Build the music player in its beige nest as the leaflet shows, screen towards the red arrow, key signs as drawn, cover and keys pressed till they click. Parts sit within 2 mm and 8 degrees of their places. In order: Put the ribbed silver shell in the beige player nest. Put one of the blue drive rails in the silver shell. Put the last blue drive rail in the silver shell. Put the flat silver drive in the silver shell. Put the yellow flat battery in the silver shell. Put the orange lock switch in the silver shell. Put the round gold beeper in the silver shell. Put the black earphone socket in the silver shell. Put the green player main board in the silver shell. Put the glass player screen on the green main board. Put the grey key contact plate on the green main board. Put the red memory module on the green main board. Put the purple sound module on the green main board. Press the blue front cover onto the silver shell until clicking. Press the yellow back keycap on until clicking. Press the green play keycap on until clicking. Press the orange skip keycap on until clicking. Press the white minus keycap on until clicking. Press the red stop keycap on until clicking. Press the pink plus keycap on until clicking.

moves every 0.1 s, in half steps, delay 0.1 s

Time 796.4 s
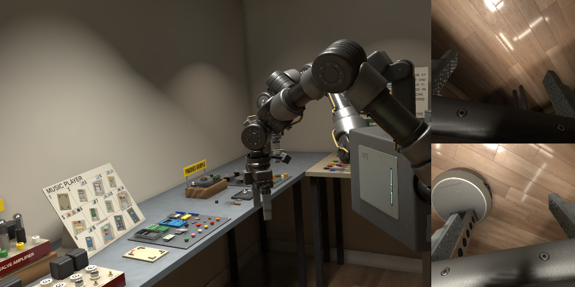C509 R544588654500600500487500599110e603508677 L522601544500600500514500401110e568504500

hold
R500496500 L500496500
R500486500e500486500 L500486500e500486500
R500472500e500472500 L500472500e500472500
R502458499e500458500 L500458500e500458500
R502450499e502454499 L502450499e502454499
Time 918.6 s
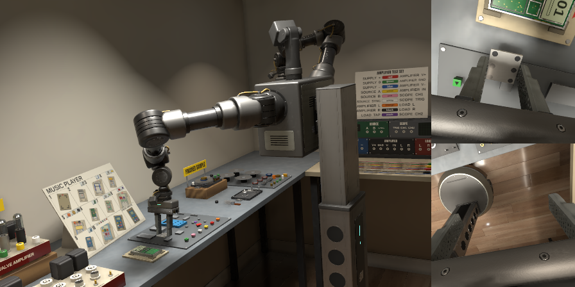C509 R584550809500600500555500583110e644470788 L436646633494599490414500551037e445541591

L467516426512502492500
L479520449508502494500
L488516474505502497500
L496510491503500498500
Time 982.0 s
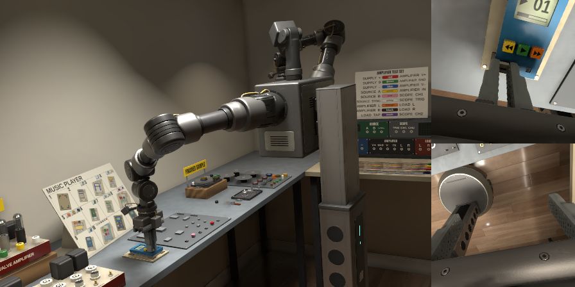C509 R584549809500600500555500583110e644470788 L429649611500600500552500586011e456543570

L500524500
L500526500
L500522500
L500514500
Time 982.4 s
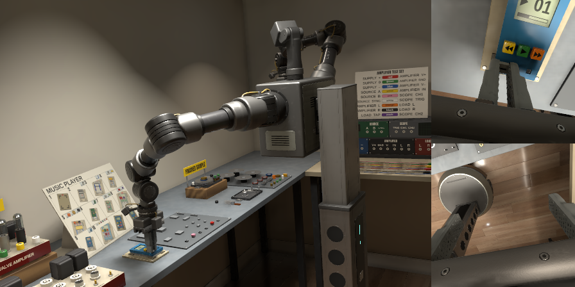C509 R585550809500600500555500583110e644470788 L429650611499600500551501586011e456544571

L500504500
L500502500
hold
hold
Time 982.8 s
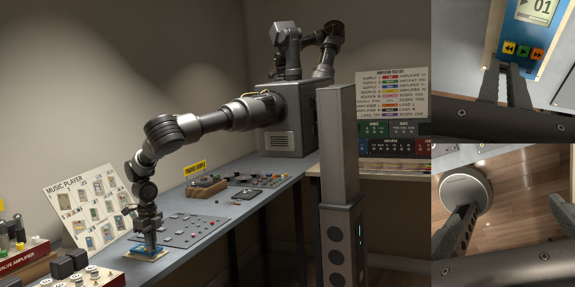C509 R584550809500600500555500583110e644470788 L429650611500600500552500586011e456544570

hold
hold
L500502500500502500510
L500502500500502500505
hold
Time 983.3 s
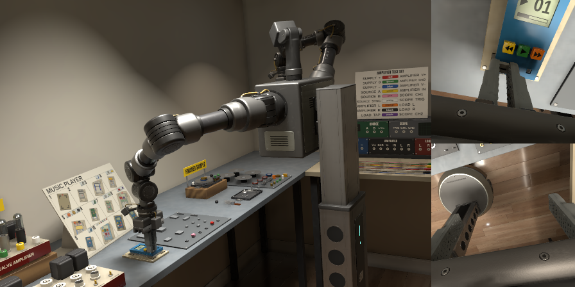C509 R584549809500600500555500583110e644470788 L429650611500600500552500585011e456544570

hold
hold
hold
L500490500
L501482502500498500500
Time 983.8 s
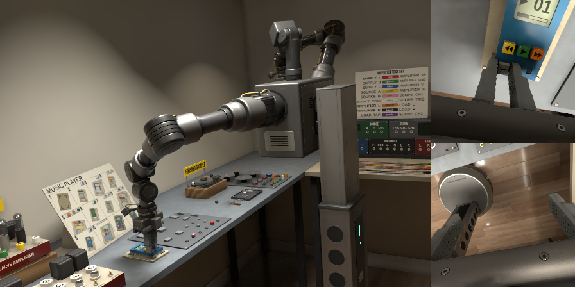C509 R584549809500600500555500583110e644470788 L429650611500600500552500585016e456544570

L508476512500488500500
L519478526500474500505
L537486552500458500500
L556496573500446500500
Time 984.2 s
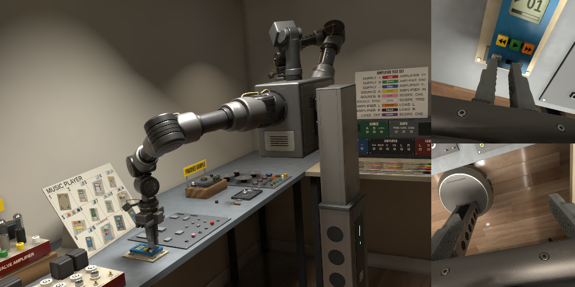C509 R584549809500600500555500583110e644470788 L431646614500600500542500591016e456543570

L570500595500440500500
L580500610500438500500
L583500615502438499500e451512592
L587500617502438499500
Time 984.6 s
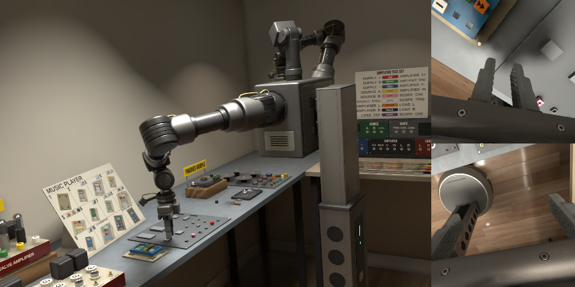C509 R584549809500600500555500583110e644470788 L446645633499600500504500600021e451545579

L586500616500438500500
L586500616500438500500
L586500616499436498500e466522655
L584500612501436497500e478518656
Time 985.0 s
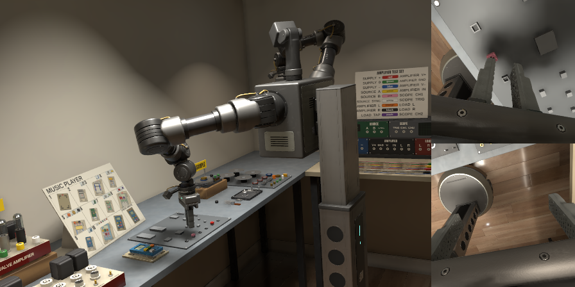C509 R584549809500600500555500583110e644470787 L463646655499600500463500593021e441549603

L578500604502436499500
L569500589500438500500
L551506567500444500500
L534512544500454500500
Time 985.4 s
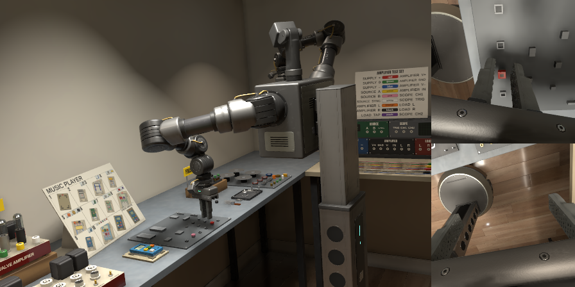C509 R584550809500600500555500583110e644470787 L479646676500600500425500566021e440553637

L517512522502470499500
L506508508502484499500
L501504502
hold
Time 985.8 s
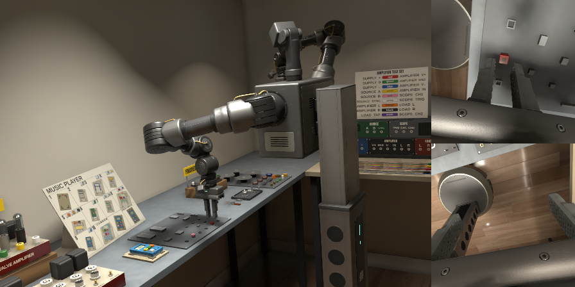C509 R584550809500600500555500583110e644470787 L481648679500600500416500555021e441555641

hold
hold
L499510498500496500500
L497522499500494500500
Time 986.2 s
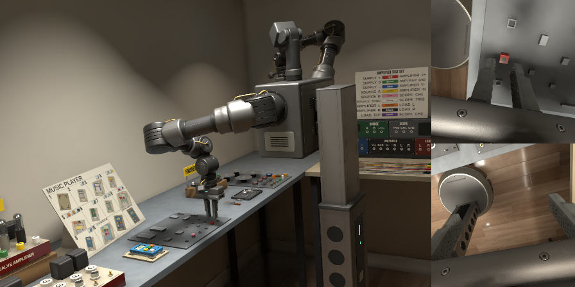C509 R584550809500600500555500583110e644470787 L481648679500600500416500554021e441556641

L497526499
L500522500500498500500
L500516500
L500510500
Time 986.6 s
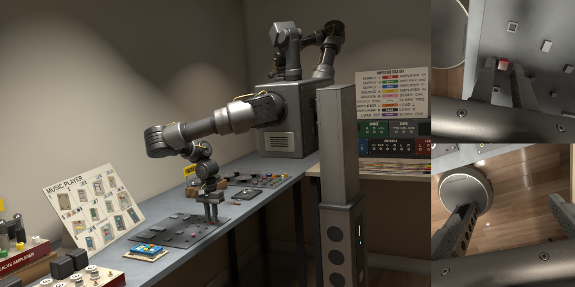C509 R584549809500600500555500583110e644470787 L481652679500600500415500552021e442559640

hold
L502502499
L502502499500500500487
hold
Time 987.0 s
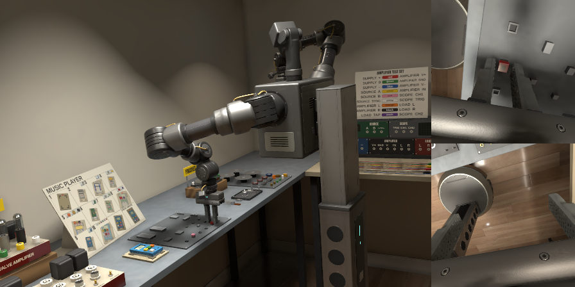C509 R584550809500600500555500583110e644470787 L481653679500600500415500552021e442560640

hold
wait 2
L500498500500500500495
hold
hold
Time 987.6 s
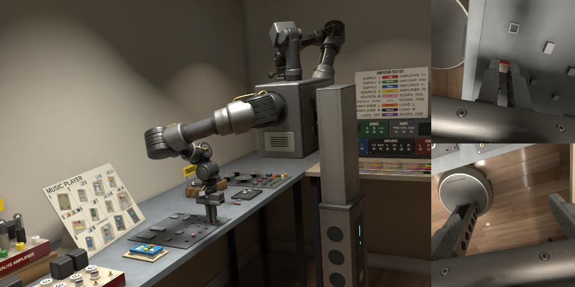C509 R584550809500600500555500583110e644470787 L481653679500600500415500552011e442560640

hold
L500492500
L498480497
L491468489
L482464476e490460473
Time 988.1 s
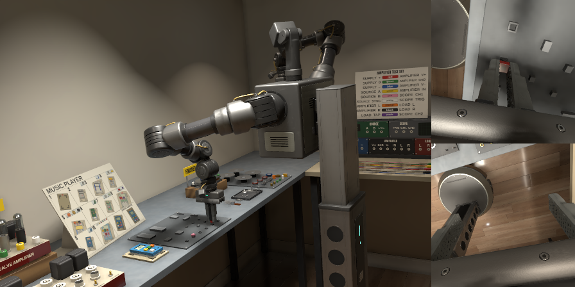C509 R584550809500600500555500583110e644470787 L481651679500600500415500552011e442559640

L465470454e489462440
L449480431
L432492408
L423498395
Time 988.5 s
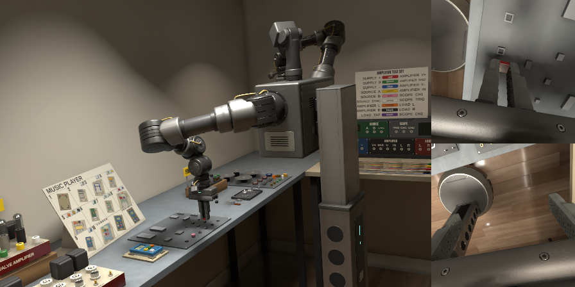C509 R584550809500600500555500583110e644470787 L473646669500600500415500552011e439552629

L418500391
L417500389
L419500393e539478374
L419500393e543478388
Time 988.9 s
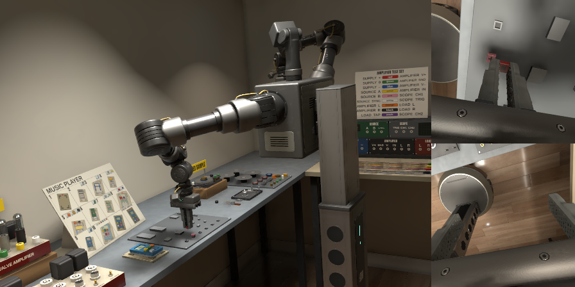C509 R584549809500600500555500583110e644470787 L457646648501600500414500552011e443549599

L418500391e546482400
L418498391e547486411
L427500400e542490429
L436500415e532492450
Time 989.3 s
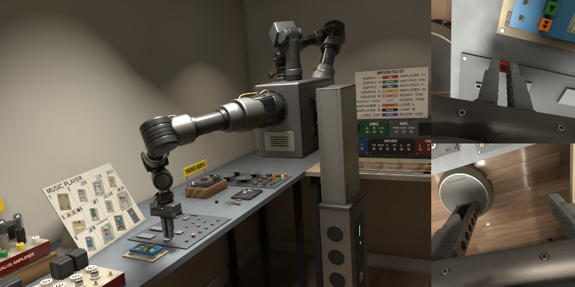C509 R584550809500600500555500583110e644470787 L441646627501600500414500552011e451545578

L451506437e521496470
L467510457e510500486
L484512479
L493508490
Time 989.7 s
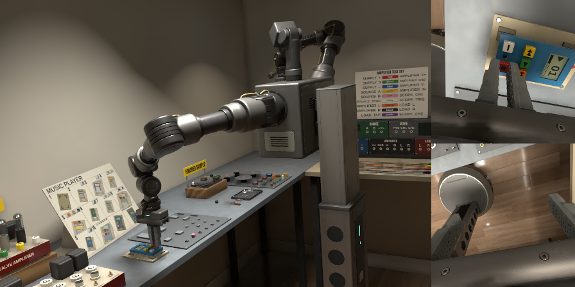C509 R584549809500600500555500583110e644470787 L432647615500600500415500552011e456544571

hold
hold
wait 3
L500504500
L500508500
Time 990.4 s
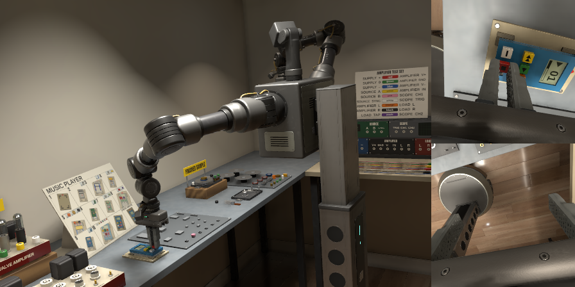C509 R584550809500600500555500583110e644470787 L431648615500600500415500552011e456544570

L500512500
L500514500
L500518500
L500522500
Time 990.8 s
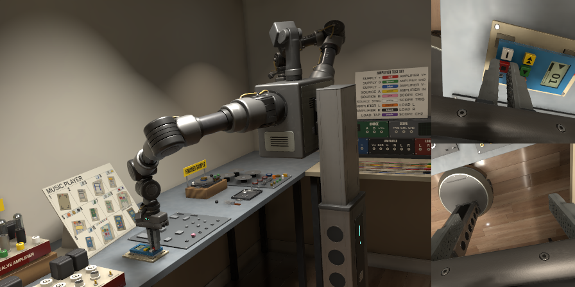C509 R584549809500600500555500583110e644470787 L431650615500600500415500552011e456545571

L500522500
hold
L500512500
L500504500
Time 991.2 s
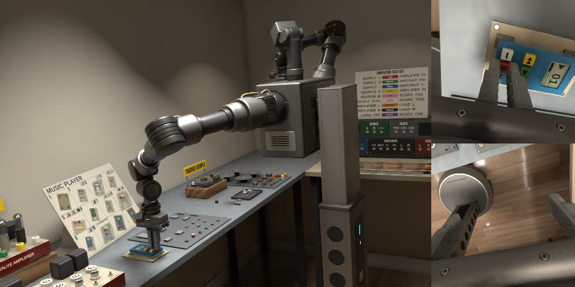C509 R585550809500600500555500583110e644470788 L431650615499600500414499552011e455546572

L500502500
hold
hold
hold
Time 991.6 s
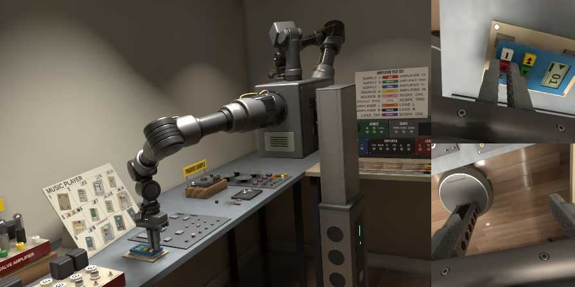C509 R584550809500600500555500583110e644470787 L431650615500600500415500552011e456546571

hold
L500502500500500500510
L500502500500500500505
hold
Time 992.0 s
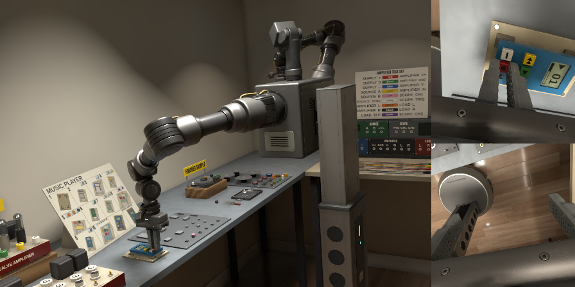C509 R584549809500600500555500583110e644470787 L431650615500600500415500552013e455546571

hold
hold
hold
L500490500
L501480502
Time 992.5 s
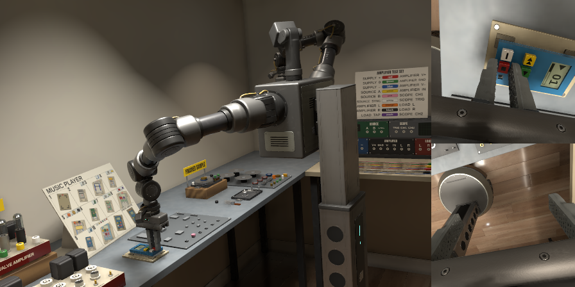C509 R584549809500600500555500583110e644470787 L431650615500600500415500552016e455546571

L508476509
L518480519500500500505
L534488537
L549494556
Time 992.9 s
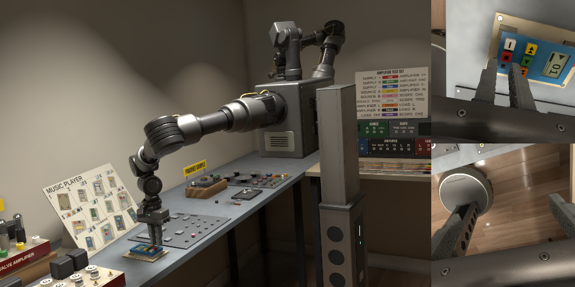C509 R584549809500600500555500583110e644470787 L434646617500600500414500552019e456544571

L566498574e471500543
L574500583e464502558
L577500588e462512569
L577500588e462518576
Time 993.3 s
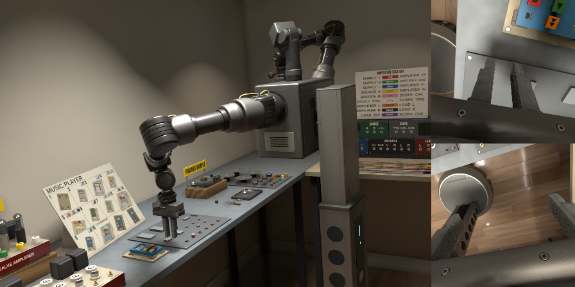C509 R584549809500600500555500583110e644470787 L448646634500600500414500552021e449545581

L572500580e464516579
L562502569e468514579
L546508551
L533512536
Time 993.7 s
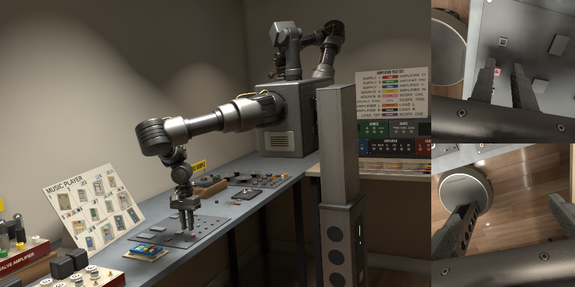C509 R584550809500600500555500583110e644470787 L460646646500600500415500552021e444548593

L517512518500502500500
L507508507
hold
hold
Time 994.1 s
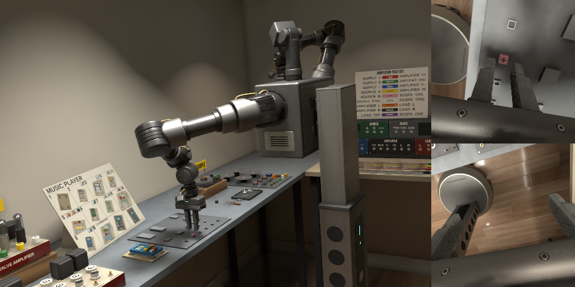C509 R584550809500600500555500583110e644470788 L463648650500600500415500553021e442550600

hold
L500510500500498500500
L500522500
L500526500
L500522500
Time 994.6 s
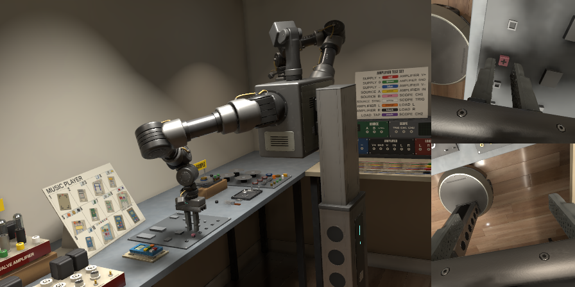C509 R584550809500600500555500583110e644470788 L463650650500600500415500552021e443552600

L500516500
L500510500
hold
hold
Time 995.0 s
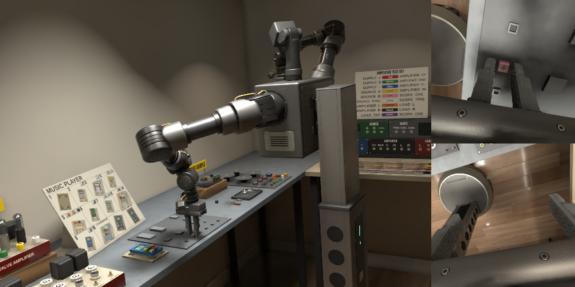C509 R584549809500600500555500583110e644470788 L463653650500600500414500552021e443554601

L500500500500500500487
hold
hold
hold
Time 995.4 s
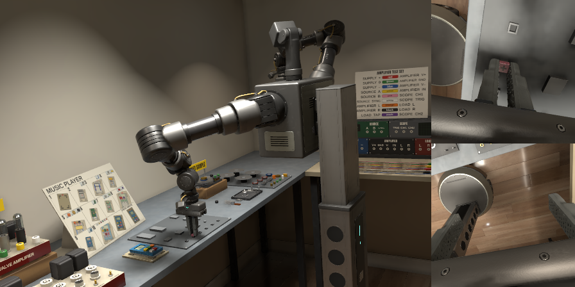C509 R584550809500600500555500583110e644470788 L463653650500600500414500552012e443554601

hold
hold
L500500500500500500492
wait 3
L500490500
L499480498
L491468489
L480464477
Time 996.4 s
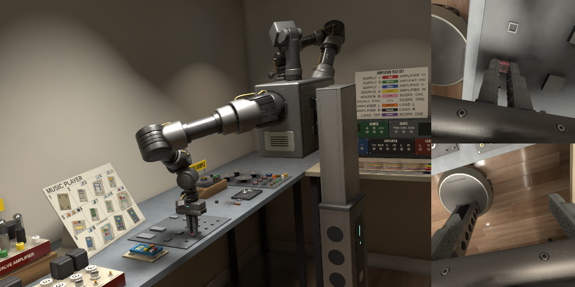C509 R584550809500600500555500583110e644470788 L463652650500600500415500552011e443553600

L459470456
L439480433
L420492412e538472405
L412498403e542478412
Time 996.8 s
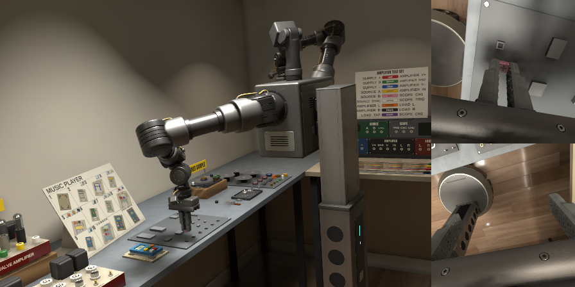C509 R584550809500600500555500583110e644470788 L456646642500600500415500552011e446548589

L413500404e540480426
L423500417
L443506439
L462512461
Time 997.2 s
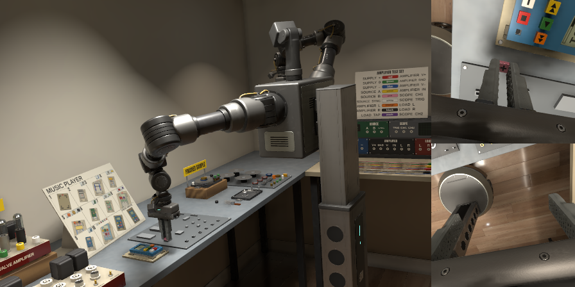C509 R584549809500600500555500583110e644470787 L439646624500600500414500552011e453544575

L478512478
hold
hold
hold
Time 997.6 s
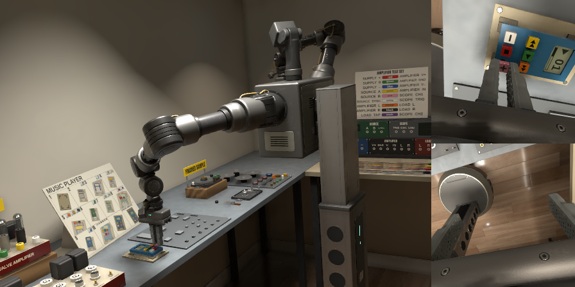C509 R584550809500600500555500583110e644470787 L433647619500600500415500552011e455545572

L500502500
L500502500
L500504500
L500506500
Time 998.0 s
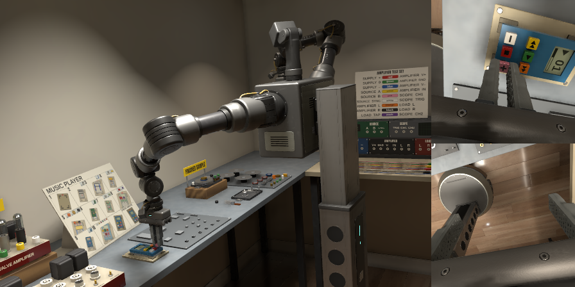C509 R584550809500600500555500583110e644470787 L433648619500600500414500552011e455545573

L500510500
L500512500
L500516500
L500522500
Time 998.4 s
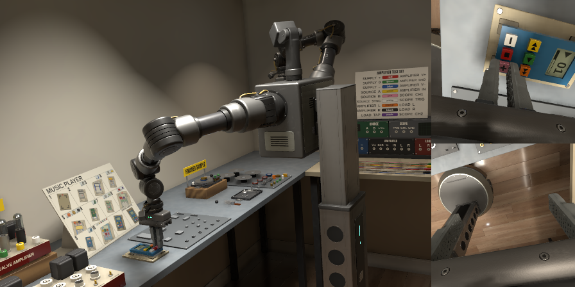C509 R584549809500600500555500583110e644470787 L433649619500600500414500552011e454545573

L502526499
L501526497
L502518499
L502508499
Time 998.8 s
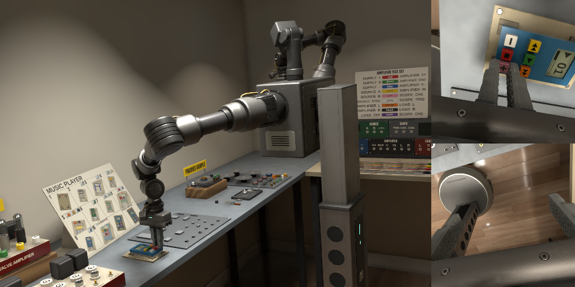C509 R585550809500600500555500583110e644470788 L433650619499600500414499552011e454546573

L502504499
hold
L500504500
hold
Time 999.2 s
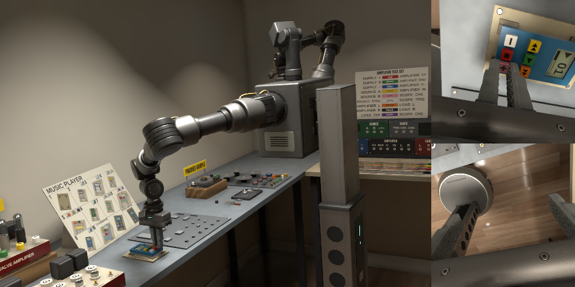C509 R584550809500600500555500583110e644470787 L433650619500600500414500552011e454546573

hold
L500500500
hold
hold
hold
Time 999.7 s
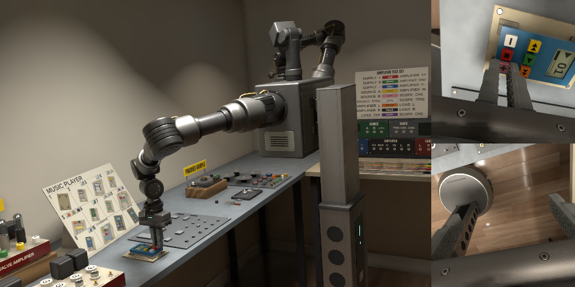C509 R584549809500600500555500583110e644470787 L433650619500600500414500552011e454546573

L500502500500500500510
L500502500500500500505
hold
hold
hold
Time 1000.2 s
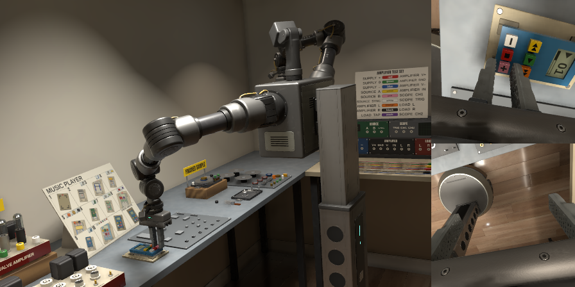C509 R584549809500600500555500583110e644470787 L433650619500600500414500552016e454546573

L500498500
hold
hold
hold
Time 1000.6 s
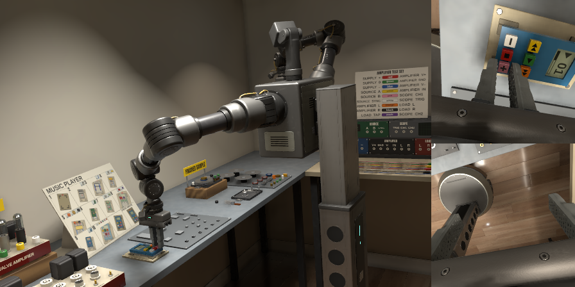C509 R584549809500600500555500583110e644470787 L433650619500600500414500552016e454546573

L500492500
L497482499
L484464501
L466448503500500500540
L450426504500500500540
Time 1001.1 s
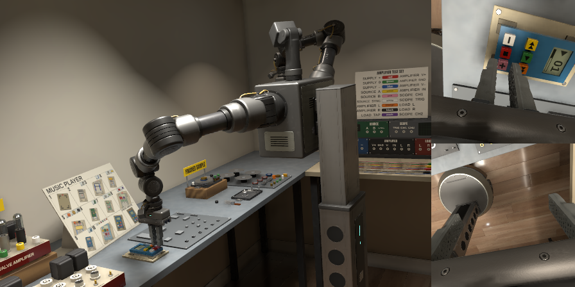C509 R584549809500600500555500583110e644470787 L432646618500600500414500552016e455545572

L447416504500500500540
L462438504500500500540
L482470502
hold
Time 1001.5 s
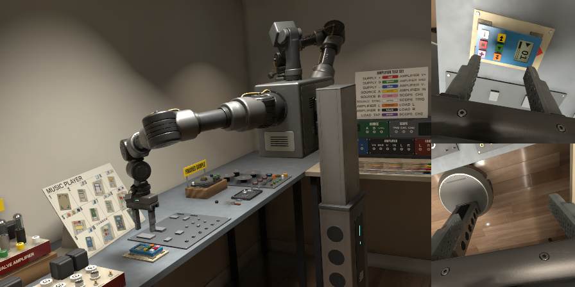C509 R584550809500600500555500583110e644470787 L423632619500600500414500552064e454540573

hold
hold
hold
hold
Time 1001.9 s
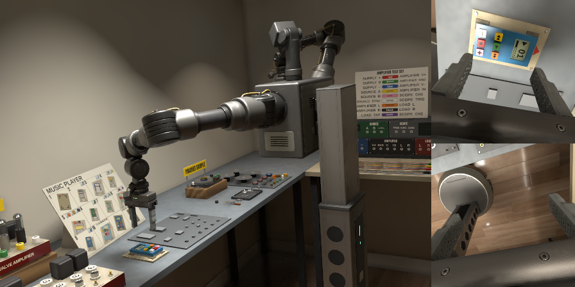C509 R584549809500600500555500583110e644470787 L423631619500600500414500552075e454539573

hold
hold
hold
hold
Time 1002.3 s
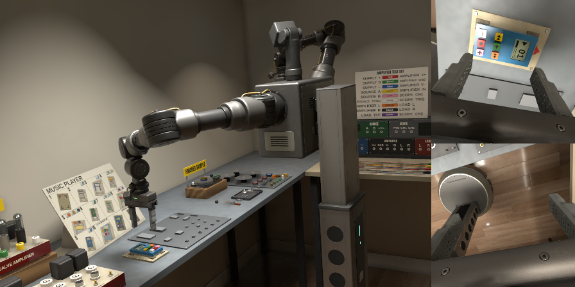C509 R584550809500600500555500583110e644470787 L423631620500600500414500552075e454539573

done
